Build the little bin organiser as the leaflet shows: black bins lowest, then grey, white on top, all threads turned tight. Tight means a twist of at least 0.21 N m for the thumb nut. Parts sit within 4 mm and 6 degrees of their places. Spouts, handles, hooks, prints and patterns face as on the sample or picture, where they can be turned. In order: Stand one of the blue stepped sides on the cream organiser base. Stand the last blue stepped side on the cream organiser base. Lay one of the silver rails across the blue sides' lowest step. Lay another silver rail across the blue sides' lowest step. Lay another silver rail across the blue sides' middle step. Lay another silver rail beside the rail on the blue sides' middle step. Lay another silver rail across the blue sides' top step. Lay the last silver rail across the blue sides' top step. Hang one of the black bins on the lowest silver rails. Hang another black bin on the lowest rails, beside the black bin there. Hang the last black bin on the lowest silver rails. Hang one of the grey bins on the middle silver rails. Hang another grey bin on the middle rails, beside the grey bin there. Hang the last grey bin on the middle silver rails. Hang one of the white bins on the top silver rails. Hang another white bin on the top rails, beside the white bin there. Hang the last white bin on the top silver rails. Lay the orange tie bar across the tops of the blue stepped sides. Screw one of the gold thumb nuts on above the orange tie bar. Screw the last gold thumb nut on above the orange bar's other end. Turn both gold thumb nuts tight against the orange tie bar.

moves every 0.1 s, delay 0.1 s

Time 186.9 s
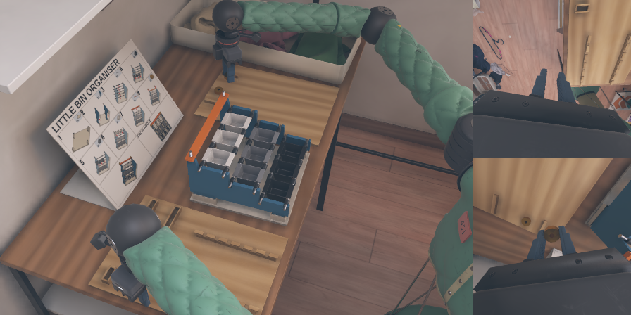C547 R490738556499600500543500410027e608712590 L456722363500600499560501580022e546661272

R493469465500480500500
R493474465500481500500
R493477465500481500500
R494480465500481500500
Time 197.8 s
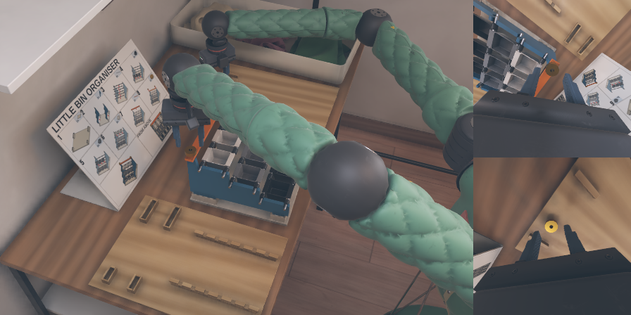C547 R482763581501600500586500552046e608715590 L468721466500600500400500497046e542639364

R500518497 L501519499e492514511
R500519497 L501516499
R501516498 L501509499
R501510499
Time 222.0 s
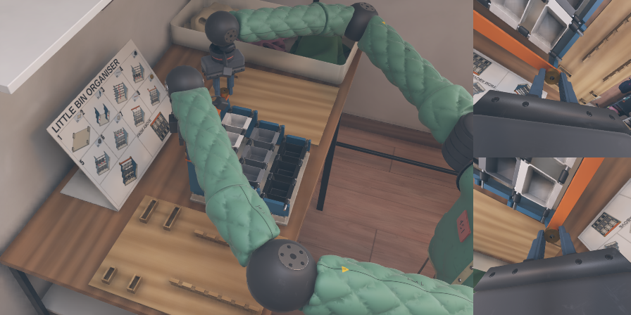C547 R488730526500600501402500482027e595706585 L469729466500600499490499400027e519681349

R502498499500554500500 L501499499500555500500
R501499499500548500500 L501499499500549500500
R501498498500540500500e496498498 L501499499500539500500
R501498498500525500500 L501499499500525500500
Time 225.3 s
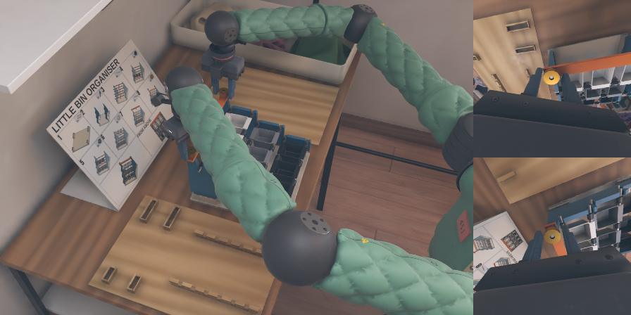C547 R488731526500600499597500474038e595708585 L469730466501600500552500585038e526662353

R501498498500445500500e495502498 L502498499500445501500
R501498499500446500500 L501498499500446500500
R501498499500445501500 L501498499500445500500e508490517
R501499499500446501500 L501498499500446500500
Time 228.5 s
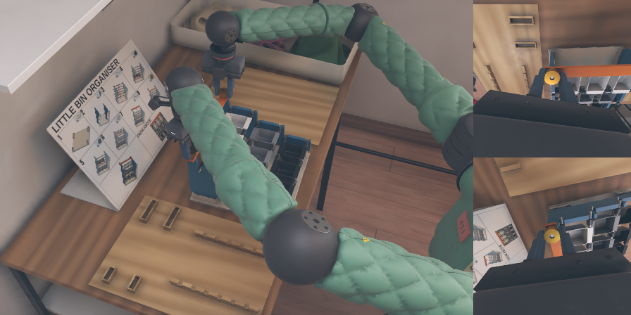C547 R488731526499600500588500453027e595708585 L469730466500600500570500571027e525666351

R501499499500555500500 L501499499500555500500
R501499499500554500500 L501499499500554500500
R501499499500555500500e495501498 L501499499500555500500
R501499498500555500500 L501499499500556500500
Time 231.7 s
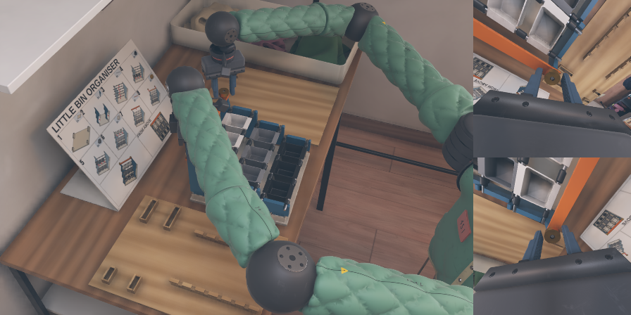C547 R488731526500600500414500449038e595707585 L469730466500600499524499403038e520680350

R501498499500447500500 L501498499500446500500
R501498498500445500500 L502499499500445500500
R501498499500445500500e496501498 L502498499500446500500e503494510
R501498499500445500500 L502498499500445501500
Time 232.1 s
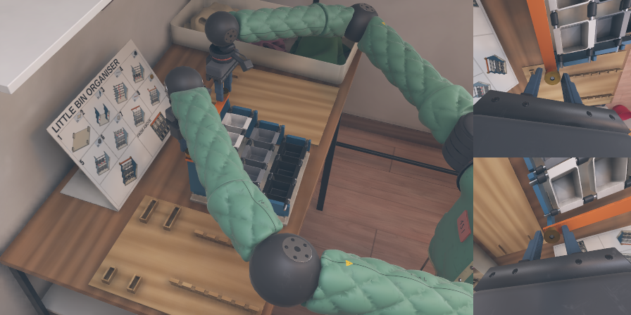C547 R488731525500600500474500403038e595707585 L469730466501600499585499448038e521675350

R501497499500445501500 L501498499500445501500
R501498499500446501500e495503498 L501498499501446500500
R501499499500445500500 L501498499501445500500
R501498499501446500500 L501499498500446500500e504492512
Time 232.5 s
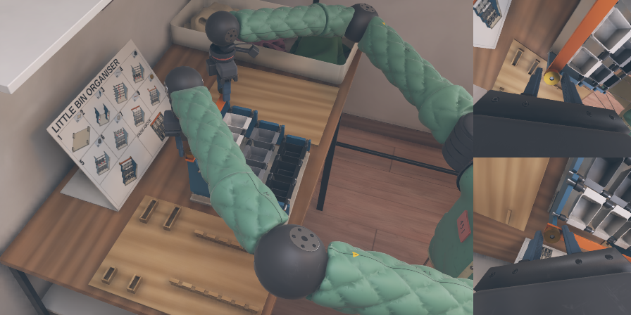C547 R488731526500600499550500414038e595708585 L469730466501600500597499524038e523670350

R501498499501445500500 L501498499500446500500
R502498499500446500500e497501499 L501497499500446500500
R501498499500445500500 L502498499500445500500
R501498499500445500500 L501498499500445500500
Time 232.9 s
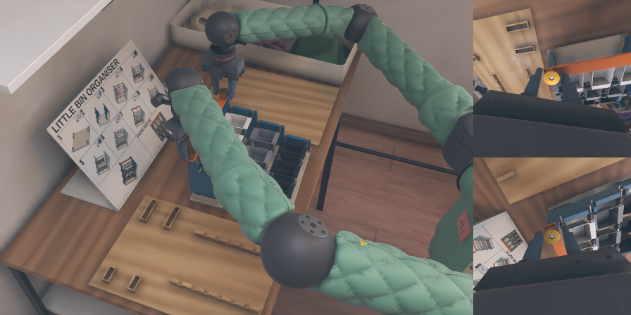C547 R488731526500600500597500474038e595708585 L469730466501600500553499585038e526663352

R501498498500445500500e495503498 L501499499500445500500
R501498499500446500500 L501498499500446500500e507490515
R501498499500445501500 L501498499500445500500
R502498499500445501500 L501497499500445501500
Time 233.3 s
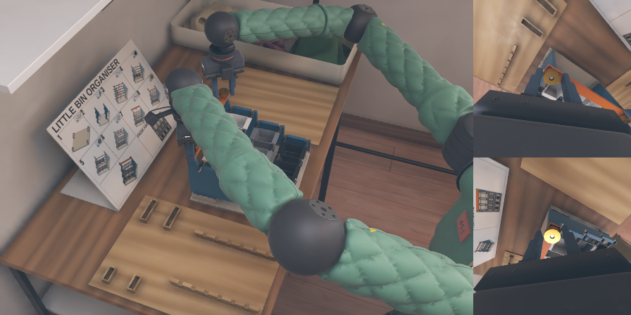C547 R488731525500600500586500551038e595708585 L469730466501600501476499597038e529656354

R502498499500446500500e495503498 L501499499500446500500
R501498499500446500500 L501498498500446500500
R500498499500445500500 L501498498500445500500
R501499499500447500500e496501498 L501497499500447500500e510490521
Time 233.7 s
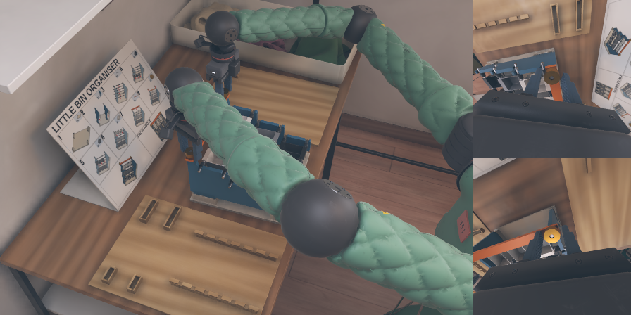C547 R488731526500600500525500597038e594709585 L469730466500600501415499552038e534649358

R501498499500456500500 L502498499500456500500
R501497499500468501500 L501498499500468500500
R501498498500482500500 L501498498500482500500
R501498499500494500500
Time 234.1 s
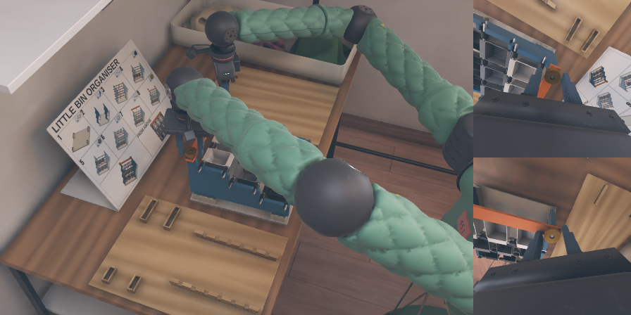C547 R488731526500600500477500597038e594709585 L469730466500600500400500506038e538644362

L501499499
R501498499500501500484 L501498499500500500484
hold
hold
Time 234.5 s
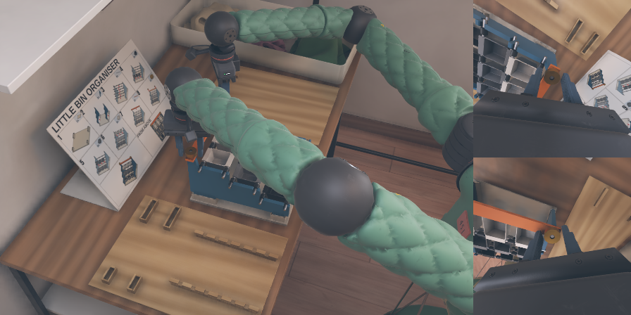C547 R488731525501600500477500597028e594709585 L469730466500600500400500505028e538644362

hold
R501498499500502501500 L502499499500503500500
R501498499500513501495 L502499499500514500495
R501498499500526500500 L501499499500526500500
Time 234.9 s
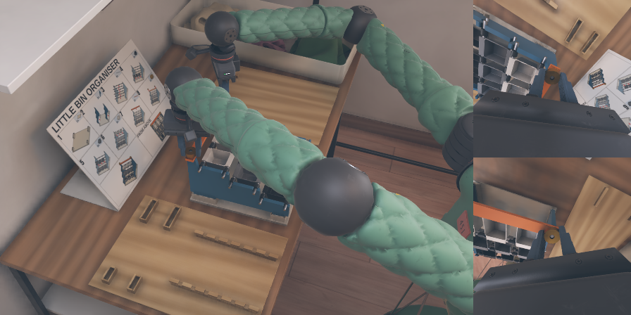C547 R488731526500600499483501599027e594709585 L469730466500600500401500513027e537645361

R501498499501540500500e495500498 L501499499500540500500
R501498499501549500500 L501499499501550500500
R501498499500553500500e498498499 L501499499501553500500
R501498499500554500500 L501499499501553500500
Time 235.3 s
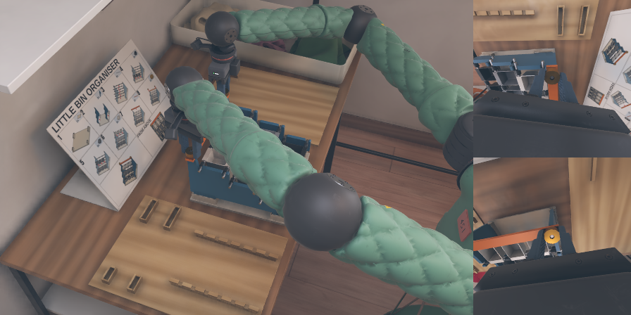C547 R488731526500600500547500588027e595709585 L469730466500600500429500571027e532651357

R501498499500555500500 L501499499500554500500
R501498499500555500500 L501499499500555500500
R502498498500555500500e496499498 L501499499501556500500e488525501
R502498498500555500500 L502499499501555500500
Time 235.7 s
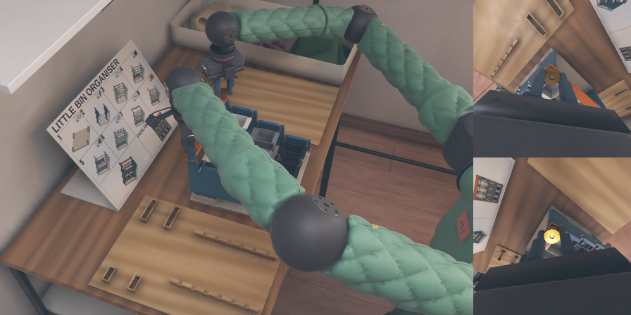C547 R488731526500600500596500529027e595708585 L469730466500600500500500600027e528659354

R501498499500555500500 L502499499501555500500
R501498499499554500500e496499498 L502499499500554500500
R501498499499554500500 L502499499500554500500
R501498499500554500500 L502499499501554500500e491522505
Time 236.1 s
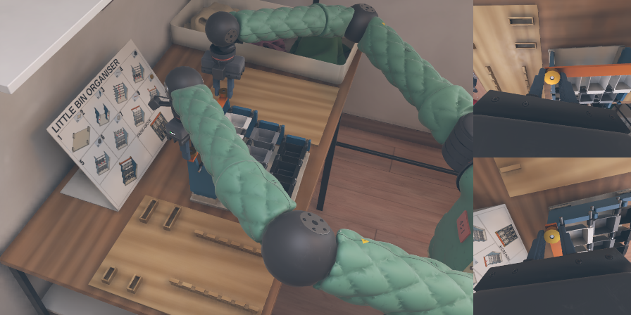C547 R488731526499600500588500453027e595708585 L469730466500600499570500571027e525666352

R501498498500556500500 L501499499501556499500
R501498498500554500500 L501499499500554499500
R501498499500554500500 L501499499500553500500
R501498499499554500500e497501499 L501499499501554500500
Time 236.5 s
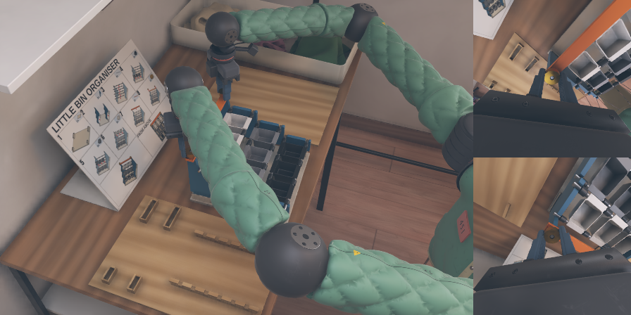C547 R488731525500600501528501404027e595708585 L469730466500600499600500499027e522672351

R501498499499554500500 L502499499501554500500
R501498499500555500500 L502499499500555500500
R501498499500555500500e496499498 L502499499500555500500e496516509
R501498499500555500500 L501499499500555500500
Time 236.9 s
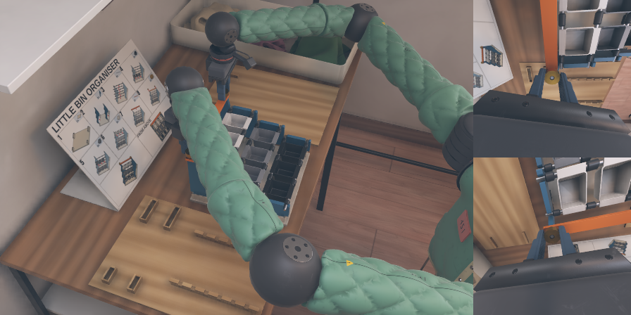C547 R488731526500600500451500413027e595707585 L469730466500600499570500428027e521677349

R501498499500554500500 L501499499500554500500
R501498499500554500500 L501499499500554500500
R501498499500555500500e497500499 L501499499500555500500
R501498499500554500500 L501499499500554500500
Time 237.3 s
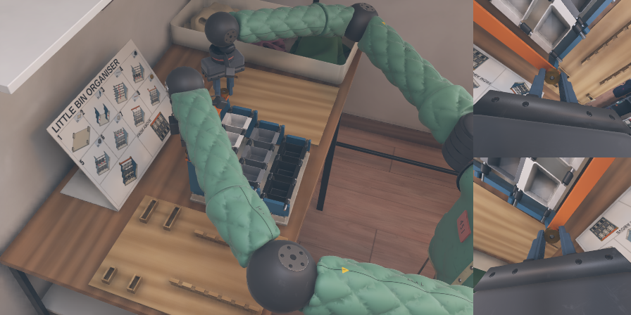C547 R488731526500600500404500472027e595707585 L469730466499600499499499400027e519681349

R501498499500554500500 L501499499500554500500
R501498498500551500500e496498498 L501499499500551500500
R501498498500544500500 L501499499500544500500
R501498499500533500500 L501499499500533500500
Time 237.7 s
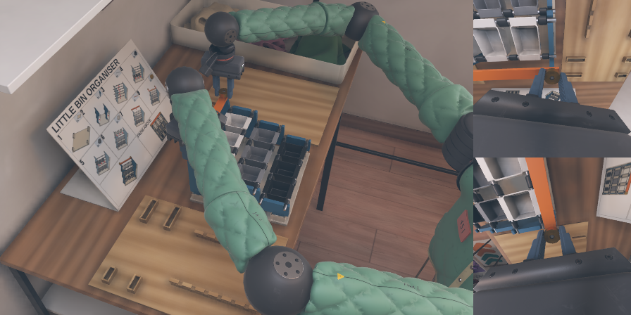C547 R488731525500600500410500543027e595706585 L469730466499600500433500426027e518685349

R501498499500518500500 L501499499500518500500
hold
hold
R501498499500500500511 L501499499500500500511
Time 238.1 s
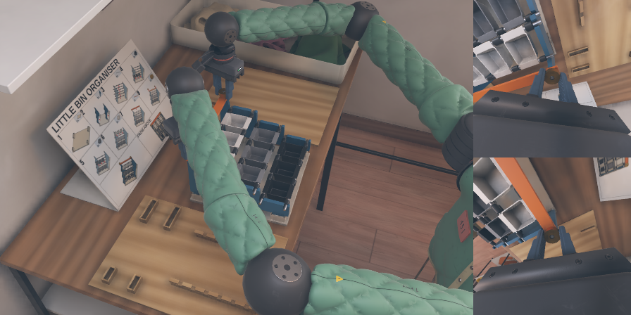C547 R488731526500600500418500557027e595706585 L469730466499600500422500437027e518686349

hold
hold
hold
L502498499
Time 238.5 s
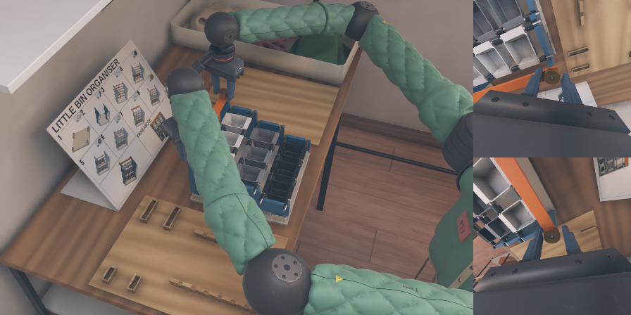C547 R488731526501600500418500557038e595706585 L468730466500600500422500437038e518686349

R502498499500492500500 L502498499500494500500
R502498499500480500500 L502498499500485500500e501499509
R501498499500466500500 L501498499500474500500
R501498498500453501500 L501497499500464500500
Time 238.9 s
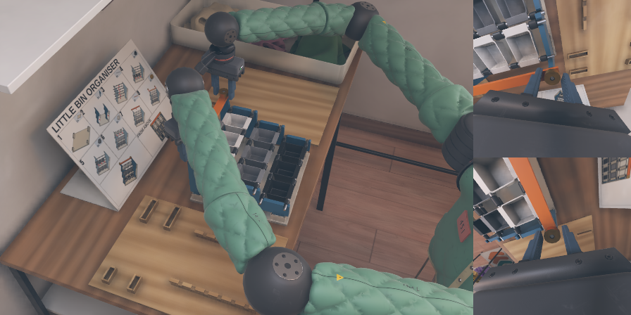C547 R488731526501600500406501533038e595706585 L469730466500600500436499423038e518684349

R501498498500446501500e495502498 L501498499500459500500
R501498499500444500500 L501498499500458500500
R501498499500444500500 L501498499500457501500
R501498499500444500500e495502498 L502499499500457501500
